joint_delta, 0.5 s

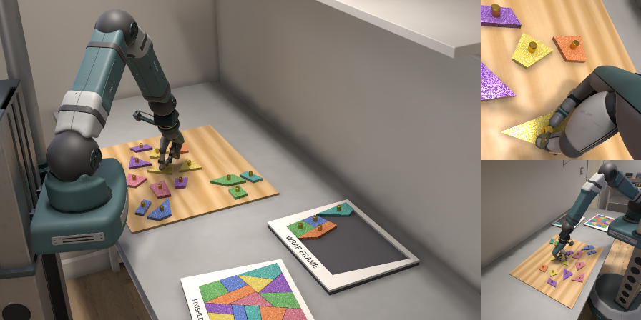R joints -67 47 101 14 16, 247 508 24, -26 -21 -94, 56 76 -33, 7, tips 19 19 125, 19 42 116, 5 40 64. Torso joints 628. Base. Camera 302 -1335 985, 8 88 -46, 99 -11 -4

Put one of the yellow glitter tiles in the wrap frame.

R500500500500500493t501505500i501496496m500500500 B500500500
